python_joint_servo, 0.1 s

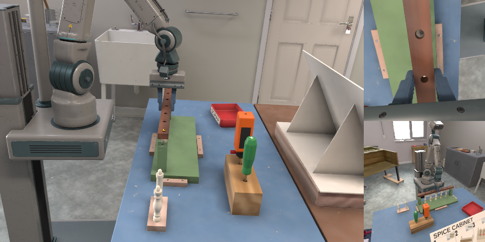R joints -59 8 -74 136 12 42 72, 372 -61 148, 1 0 -100, -100 9 -1, 30. Torso joints 479. Base. Camera 310 -1101 563, 10 91 -41, 99 -9 5
arm.servo_j([-1.031, 0.146, -1.291, 2.366, 0.208, 0.740, 1.252])
arm.gripper.move(0.030)
torso.move(0.479)
base.move(0.000, 0.000, 0.000)

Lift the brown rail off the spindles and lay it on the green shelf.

arm.servo_j([-0.987, 0.180, -1.257, 2.342, 0.248, 0.753, 1.216])
arm.gripper.move(0.019)
